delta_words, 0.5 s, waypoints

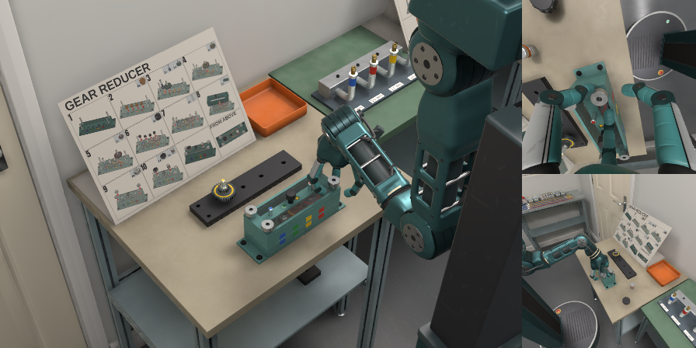R 148 1142 1109, 0 100 0, -11 0 -99, 47, tips 0 -34 153, 27 15 152, -27 15 153. Base. Camera 1243, -1 71 71, 100 1 0

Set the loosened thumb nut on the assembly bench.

R left 3 down 2 away 10 tipaway 0 close 1t500503499i500500500m501500500 B500500501
